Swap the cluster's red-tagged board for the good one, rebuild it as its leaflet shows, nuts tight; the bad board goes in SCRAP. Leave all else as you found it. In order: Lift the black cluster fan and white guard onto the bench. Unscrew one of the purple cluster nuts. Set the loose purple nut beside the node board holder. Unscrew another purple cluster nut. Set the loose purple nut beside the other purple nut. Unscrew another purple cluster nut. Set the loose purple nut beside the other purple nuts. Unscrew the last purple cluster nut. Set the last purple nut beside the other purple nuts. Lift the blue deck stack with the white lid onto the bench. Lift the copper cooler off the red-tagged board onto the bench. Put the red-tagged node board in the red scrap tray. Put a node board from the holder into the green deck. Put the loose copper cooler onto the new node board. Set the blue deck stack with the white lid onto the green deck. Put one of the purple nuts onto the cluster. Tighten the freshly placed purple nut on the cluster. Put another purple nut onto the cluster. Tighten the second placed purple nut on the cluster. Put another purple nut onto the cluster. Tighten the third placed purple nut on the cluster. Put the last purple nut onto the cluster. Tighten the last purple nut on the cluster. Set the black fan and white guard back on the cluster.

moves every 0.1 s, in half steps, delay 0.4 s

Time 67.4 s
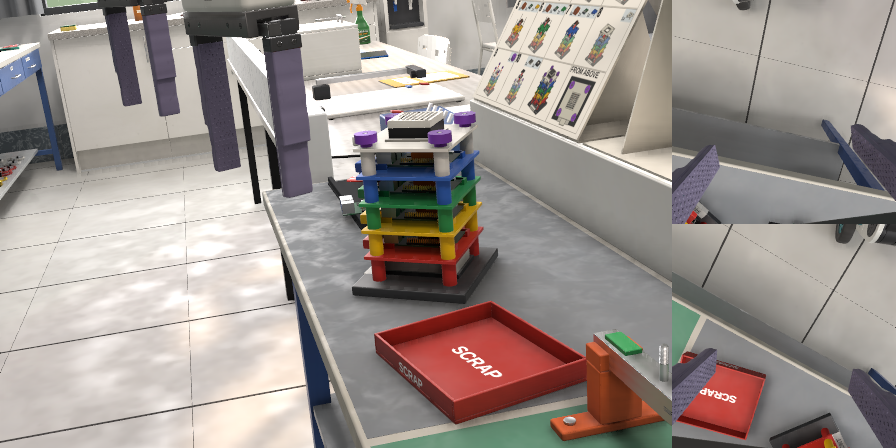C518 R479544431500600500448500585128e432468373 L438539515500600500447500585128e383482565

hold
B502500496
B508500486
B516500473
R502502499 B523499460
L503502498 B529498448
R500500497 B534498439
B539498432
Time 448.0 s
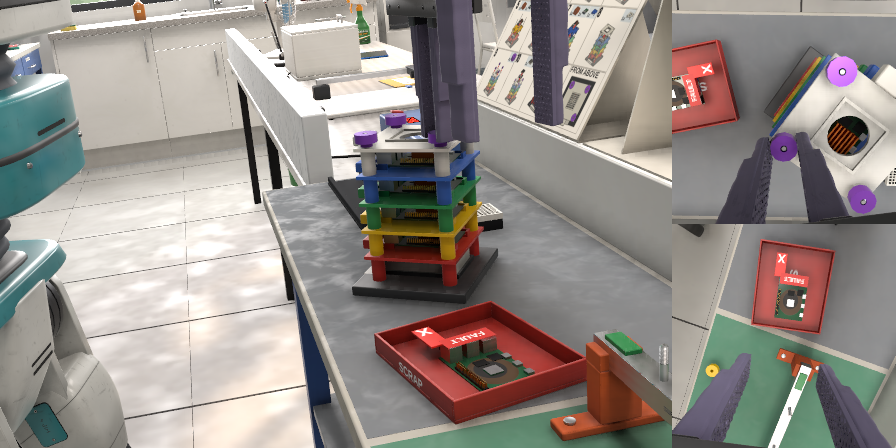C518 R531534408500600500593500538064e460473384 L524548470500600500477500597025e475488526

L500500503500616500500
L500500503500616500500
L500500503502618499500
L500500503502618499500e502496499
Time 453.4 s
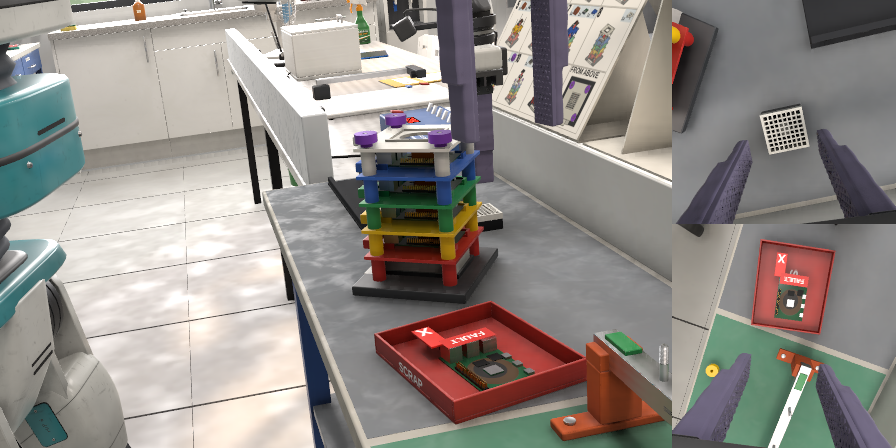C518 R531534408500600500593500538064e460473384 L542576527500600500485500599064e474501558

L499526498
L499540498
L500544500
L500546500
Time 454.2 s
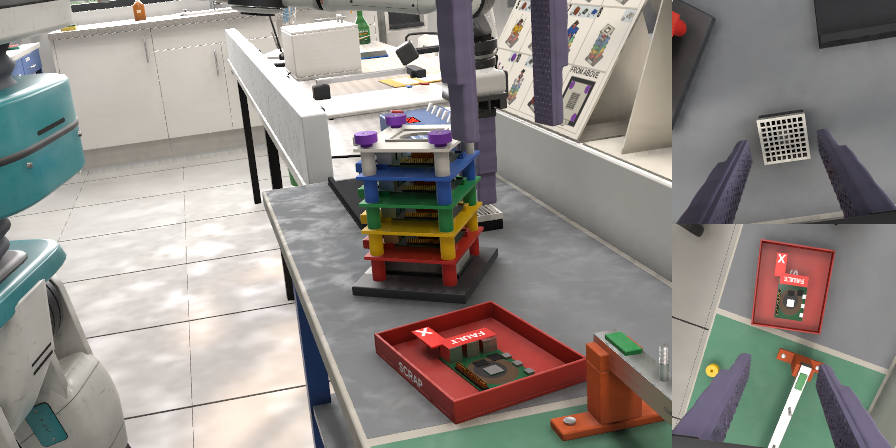C518 R531534408500600500593500538064e460473384 L542584527499600500483500598064e474505556

hold
L500500500
hold
L500500500500500500460
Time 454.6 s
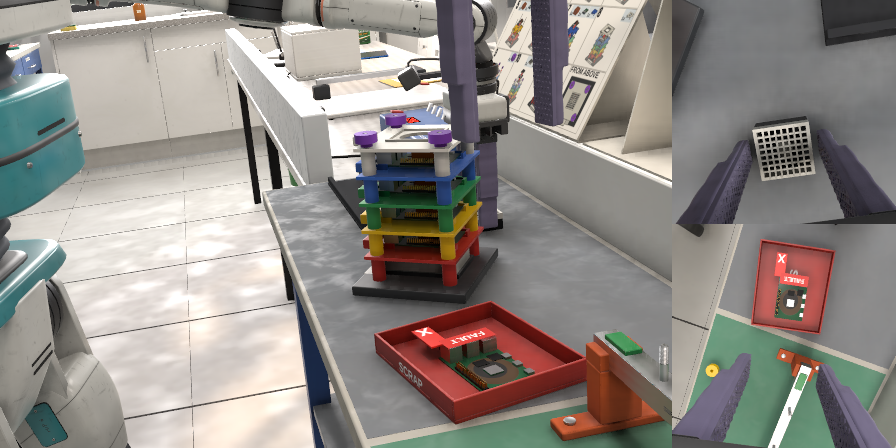C518 R531534408500600500593500538064e460473384 L542591527499600500483500598064e473509553

L500500500500500500460
L500500500500500500460
hold
L500500500500500500460
L500500500500500500490
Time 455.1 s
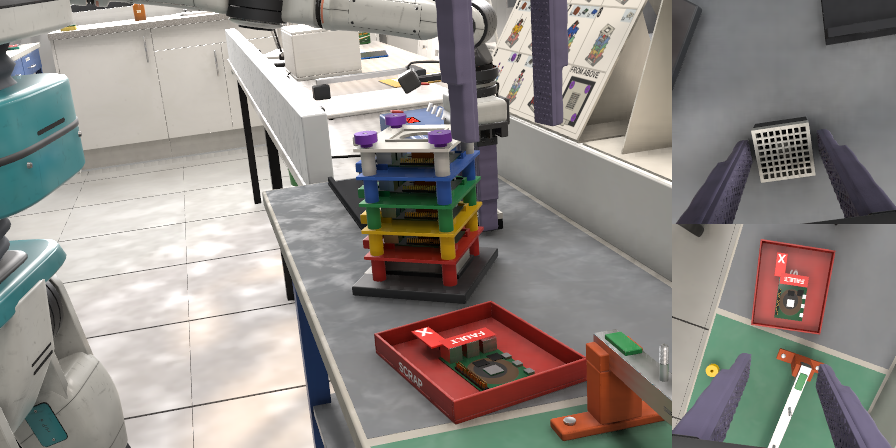C518 R531534408500600500593500538064e460473384 L542592527500600500483500598064e473509553

L500496500500500500490e501488504
L500476500500500500490e501480512
L500448500500502500500
L496420491500506500500
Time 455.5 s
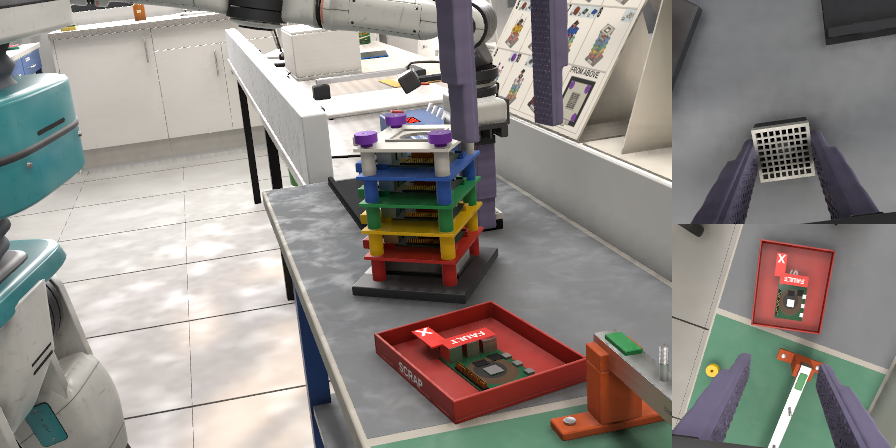C518 R531534408500600500593500538064e460473384 L542592527500600500483500598049e473509553

L491398482500512500500
L486386475500518500500
L483382470500524503500
Re500500500 L480382467500526503500e503438498
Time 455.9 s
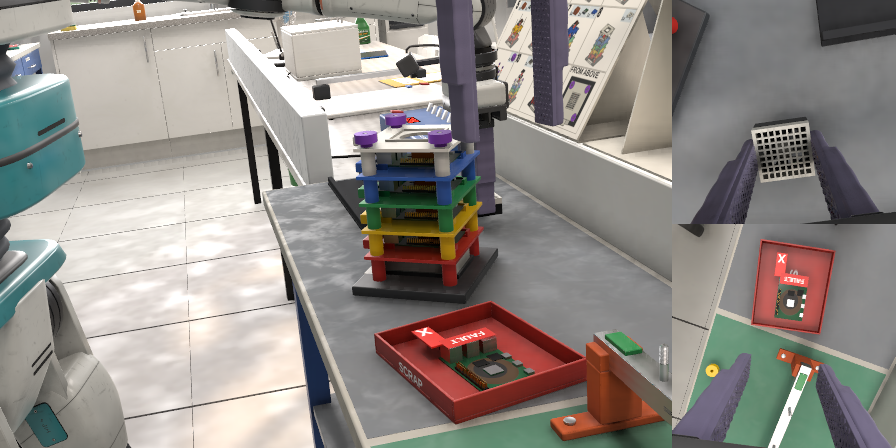C518 R531534408500600500593500538064e460473384 L542584527500600500484500599049e474506556

L480384463500526500500
L473398448500528500500
L464420432500530503500
L457456415501530502500
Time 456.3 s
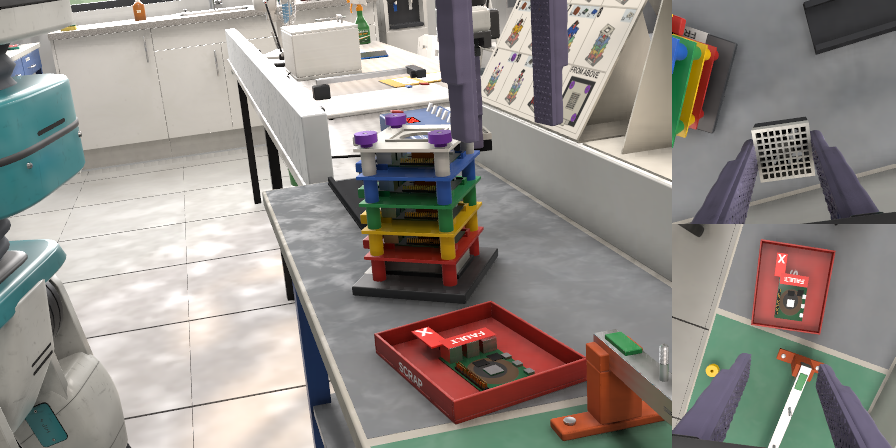C518 R531534408500600500593500538064e460473384 L539559521500600500499500600049e474495560

L452488406500528500500
L452506406500524500500e505496464
L454510412498522501500
L464506432498518501500
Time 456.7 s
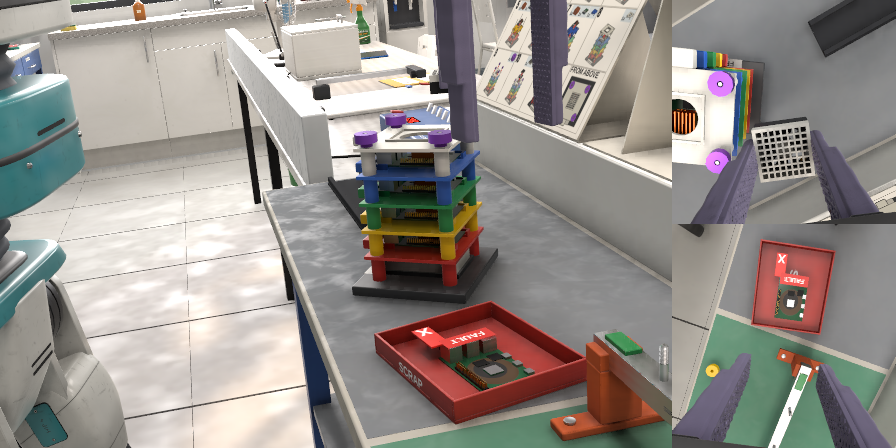C518 R531534408500600500593500538064e460473384 L532539509500600500520500598049e475484557

L474506455498512501500
L489504478
hold
hold
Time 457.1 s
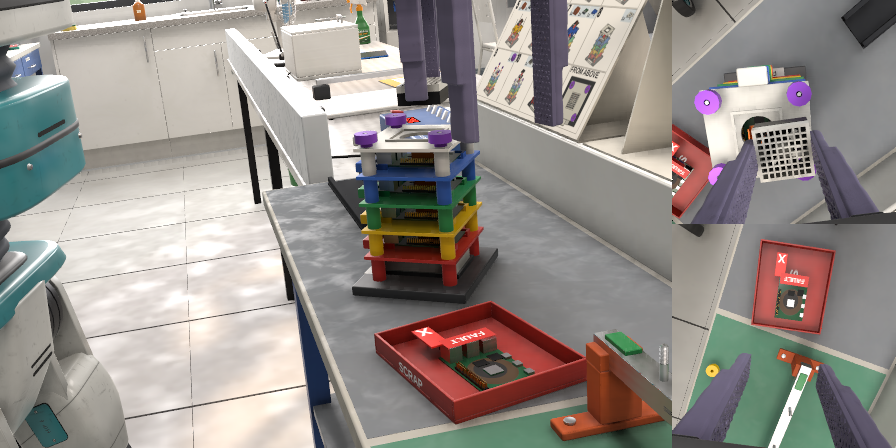C518 R531534408500600500593500538064e460473384 L522540489500600500538500593049e476483549

hold
L500516500
L499530498500502500500
L502534499
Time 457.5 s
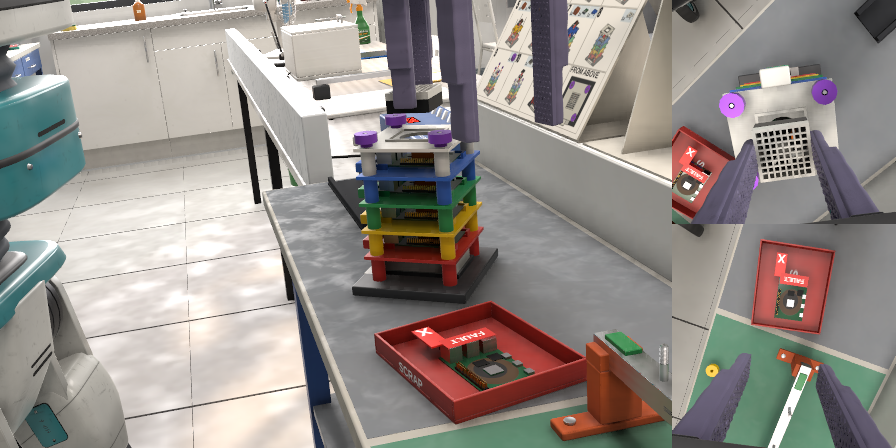C518 R531534408500600500593500538064e460473384 L519540485500600500541500591049e476484546

L503530500
L500522500
L498514501
L500508500
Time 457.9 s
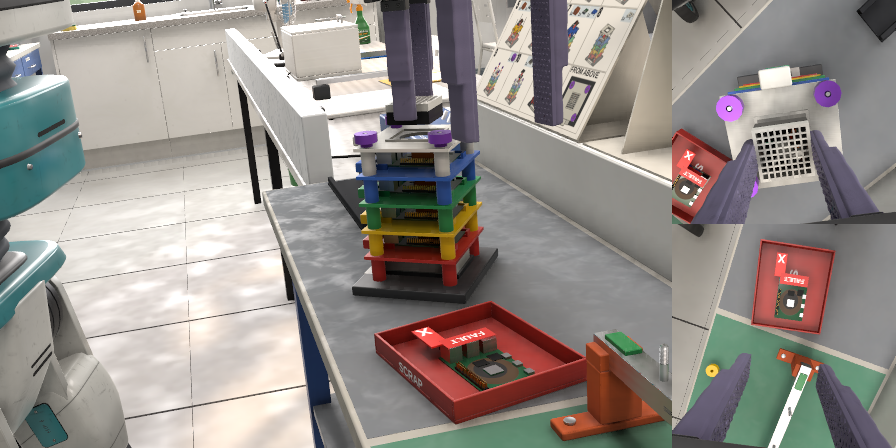C518 R531534408500600500593500538064e460473384 L519545485500600500542500591049e476486546

hold
hold
L500504500
L500502500
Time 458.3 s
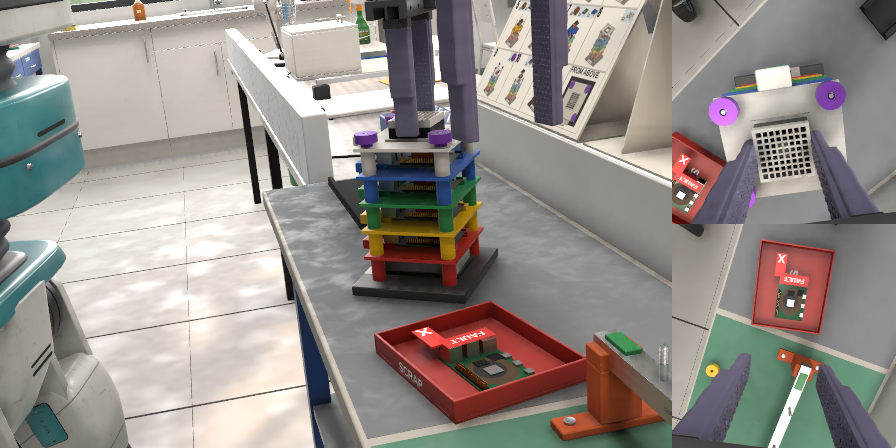C518 R531534408500600500593500538064e460473384 L519548485500600500542500591049e476488546

L500498500
L500496500
hold
hold
L500496500500500500531
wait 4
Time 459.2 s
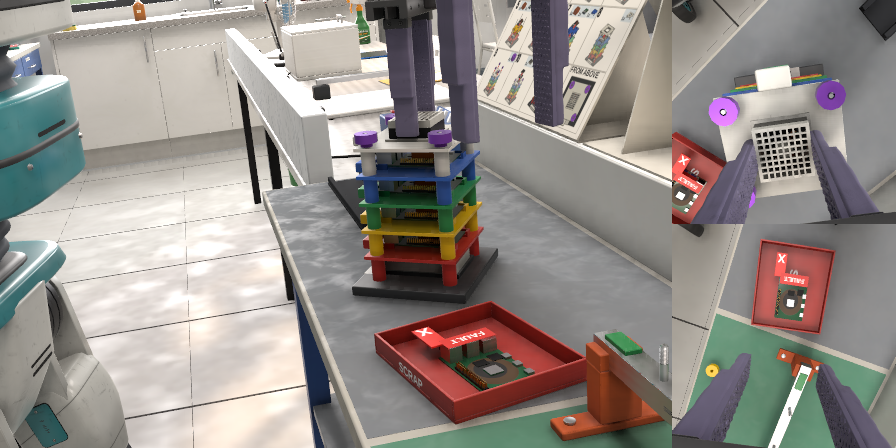C518 R531534408500600500593500538064e460473384 L519548485500600500542500591049e476488546

hold
L500488500
L500464500
L497442510
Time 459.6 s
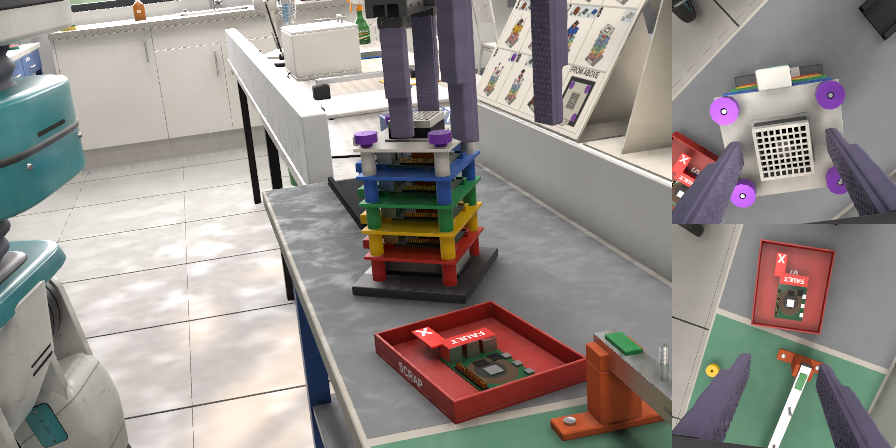C518 R531534408500600500593500538064e460473384 L519548485500600500542500591080e476488546

L492432529
L485442556e491470552
L480462580e485478576
L476478595
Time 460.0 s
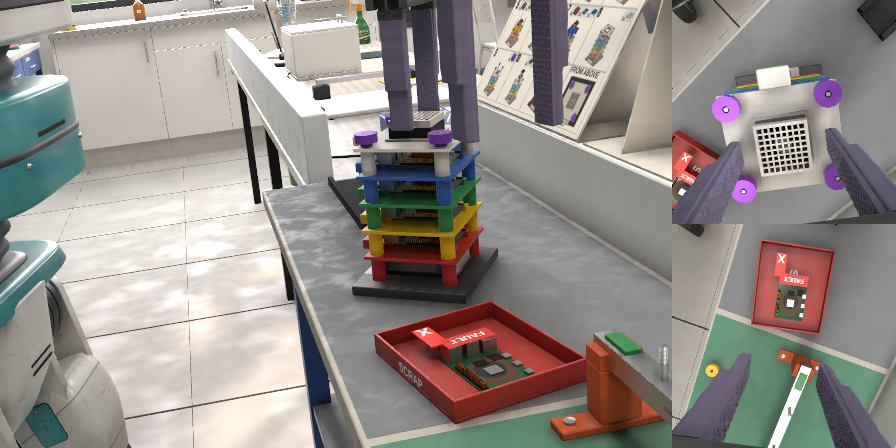C518 R531534408500600500593500538064e460473384 L520544485500600500542500591080e476486546

L474484599
L476482598
L476484595e463486578
L480486580e460478567
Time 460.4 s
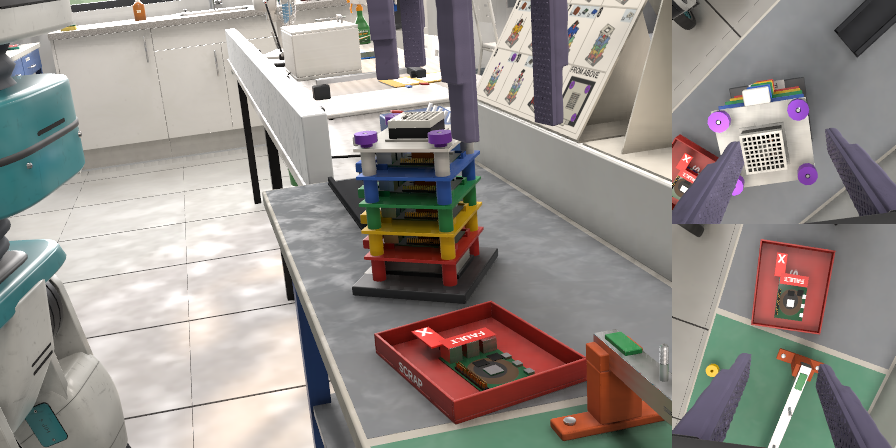C518 R531534408500600500593500538064e460473384 L517532496500600500542500591080e474480556

L484488559e471484544
L492494536
L498498514
hold
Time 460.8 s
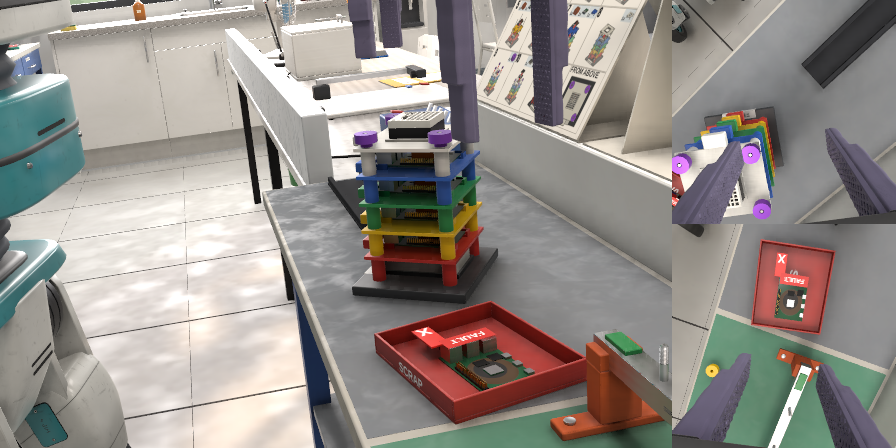C518 R531534408500600500593500538064e460473384 L512528518500600500542500591080e467480576

hold
L500500500
hold
hold
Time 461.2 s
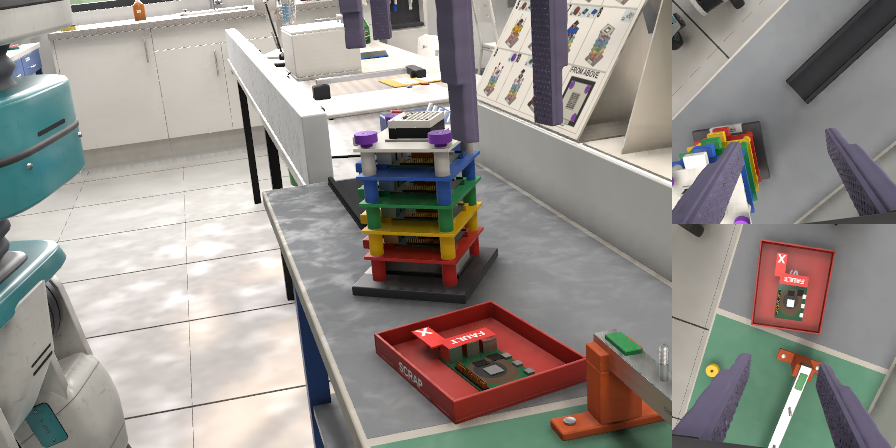C518 R531534408500600500593500538064e460473384 L510527526500600500542500591080e463478582

hold
hold
hold
hold
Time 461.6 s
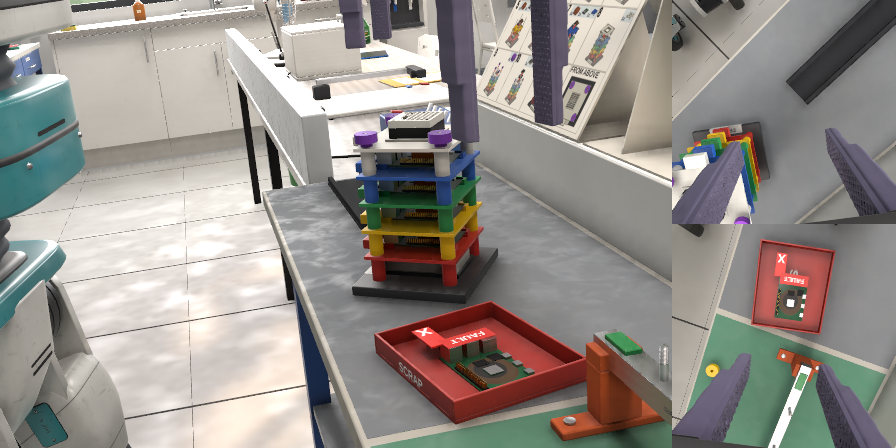C518 R531534408500600500593500538064e460473384 L510527526500600500542500591080e463478582

hold
hold
hold
hold
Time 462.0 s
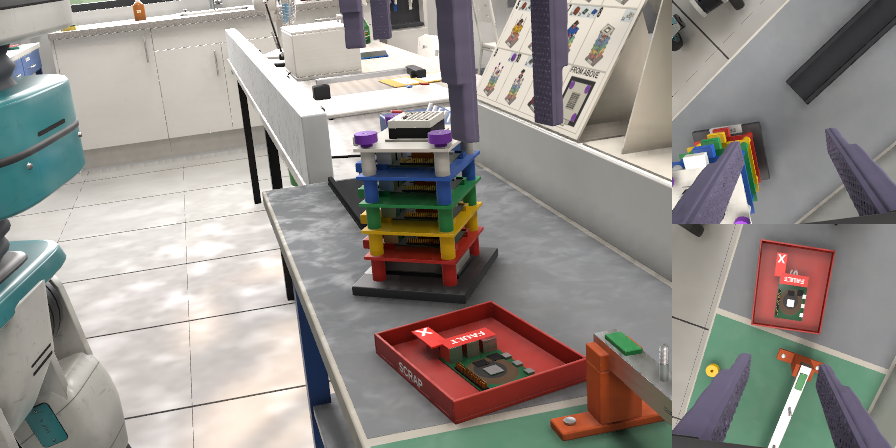C518 R531534408500600500593500538064e460473384 L510527526500600500542500591080e463478582

done
